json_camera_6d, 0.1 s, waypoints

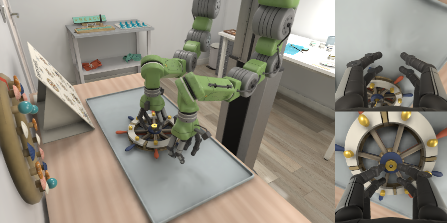R -62 59 968, -3 84 54, 92 23 -32, 25, tips 18 -21 147, 18 20 146, -18 21 147, -18 -21 146. L 56 145 816, -3 84 54, -71 36 -60, 40, tips 19 28 147, 18 -28 147, -18 -28 146, -18 28 146. Base. Camera 630, 3 -84 -54
{"right": {"position": [-0.062, 0.059, 0.968], "rotation": [0.394, -0.484, 0.781, 0.919, 0.234, -0.318], "gripper": 0.025, "thumb": [0.018, -0.021, 0.147], "index": [0.018, 0.020, 0.146], "middle": [-0.018, 0.021, 0.147], "ring": [-0.018, -0.021, 0.146]}, "left": {"position": [0.056, 0.145, 0.816], "rotation": [0.703, 0.399, -0.588, -0.710, 0.360, -0.605], "gripper": 0.040, "thumb": [0.019, 0.028, 0.147], "index": [0.018, -0.028, 0.147], "middle": [-0.018, -0.028, 0.146], "ring": [-0.018, 0.028, 0.146]}, "base": [0.000, 0.000, 0.000]}

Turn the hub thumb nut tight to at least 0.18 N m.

{"right": {"position": [-0.046, 0.058, 0.969], "rotation": [-0.497, -0.479, 0.724, 0.867, -0.247, 0.432], "gripper": 0.026, "thumb": [0.018, -0.021, 0.147], "index": [0.018, 0.020, 0.146], "middle": [-0.018, 0.021, 0.147], "ring": [-0.018, -0.020, 0.147]}, "left": {"position": [0.056, 0.145, 0.816], "rotation": [0.700, 0.392, -0.597, -0.714, 0.356, -0.603], "gripper": 0.040, "thumb": [0.018, 0.028, 0.147], "index": [0.018, -0.029, 0.147], "middle": [-0.018, -0.028, 0.147], "ring": [-0.018, 0.028, 0.147]}, "base": [0.000, 0.000, 0.000]}
